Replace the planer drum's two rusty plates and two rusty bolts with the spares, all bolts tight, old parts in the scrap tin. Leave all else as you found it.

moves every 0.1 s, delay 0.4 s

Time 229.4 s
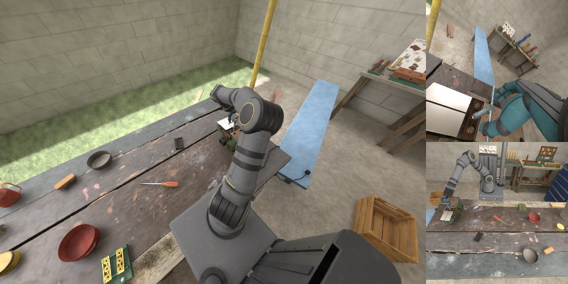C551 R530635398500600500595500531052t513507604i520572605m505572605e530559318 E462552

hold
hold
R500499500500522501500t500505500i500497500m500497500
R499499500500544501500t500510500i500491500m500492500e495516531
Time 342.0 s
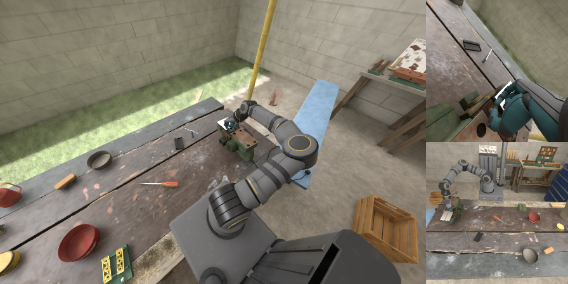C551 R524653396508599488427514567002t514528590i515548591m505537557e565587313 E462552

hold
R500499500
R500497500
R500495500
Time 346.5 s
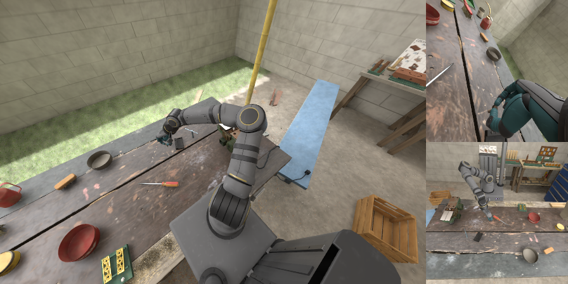C551 R436648363506600494404508528002t515528590i515548592m505537556e530577335 E462552

R469506458500493501500i501497498e473496500
R471506457500493501500
R472506455500492501500t500502499
R474505454500492501500
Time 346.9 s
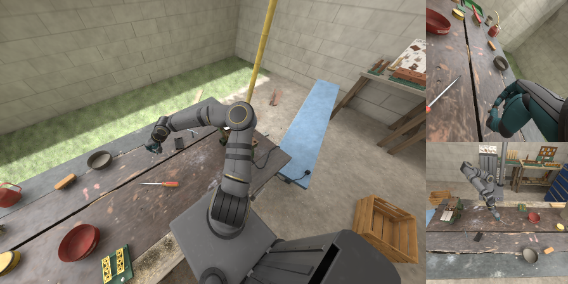C551 R425650351506600495402507519002t515528590i515548592m505537556e521575336 E462552

R475505454500493502500
R477505453500493501500
R479505452500494501500e471493491
R481506452500494501500e472493490
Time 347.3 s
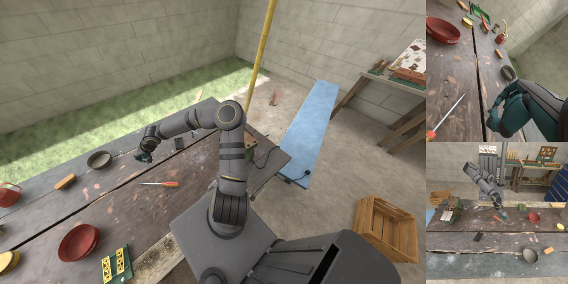C551 R416652339506600495401506512002t515527590i516547591m505537557e512574336 E462552

R482505451500494502500
R484506451500494502500
R486505449500494502500
R487506449500495501500
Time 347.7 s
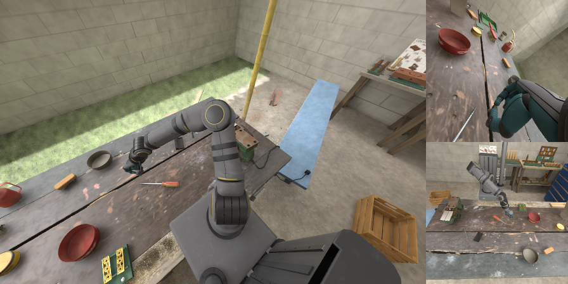C551 R409654324505600496400505505002t515527590i516547591m505537557e504571333 E462552

R488505449499495501500
R487505450499496501500
R485505451500497501500e471499481
R481505453500497502500e469503482
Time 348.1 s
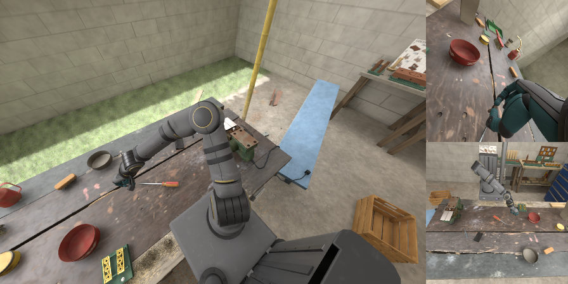C551 R404656309504600497400504499002t515527590i516547591m505537557e495569329 E462552

R474505456e467510485
R468505461
R464505463
R462505465500500502500
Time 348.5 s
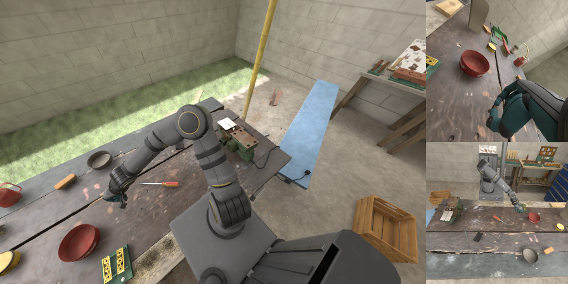C551 R400658294503600496400503494002t515527590i516547591m505537557e486566322 E462552

R461505466
R461505466
R461506467
R461506466500501502500e468528478
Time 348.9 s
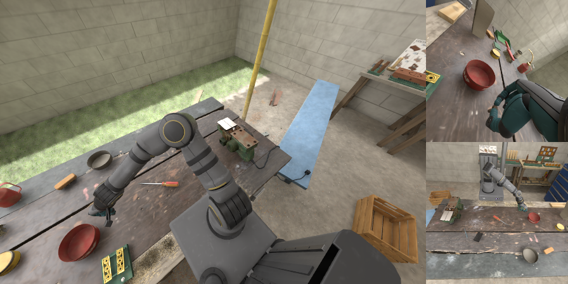C551 R392659281502600496400502492002t515527590i516547591m505537557e476570318 E462552

R462509467500502502500
R463511468
R465515470500502502500
R468517473
